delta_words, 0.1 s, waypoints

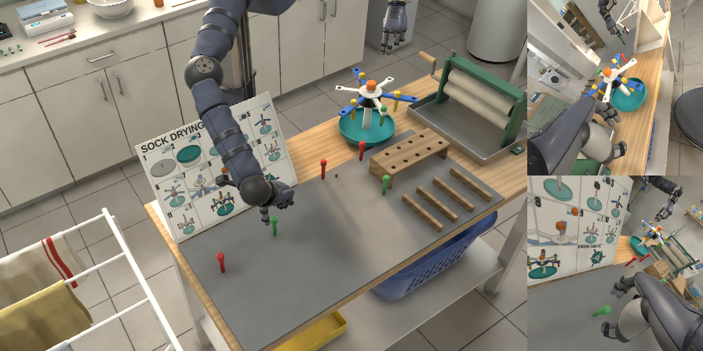R -28 1011 873, 0 100 1, 43 -1 90, 52, tips 15 13 124, 24 80 125, 6 81 125, -10 40 66, -21 39 59. L 376 922 1525, 0 100 0, 22 0 98, 35, tips 15 -22 124, 23 -72 125, 6 -72 125, -10 -40 66, -21 -39 60. Base. Camera 1984, -4 71 71, 100 5 0

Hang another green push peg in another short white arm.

R right 3 down 17 tipaway 0 close 23t500512500i500488500m500488500r500500498l499500499 L right 0 tipleft 1t499499500i500500500m500500500r500500500l500500500 B500500500
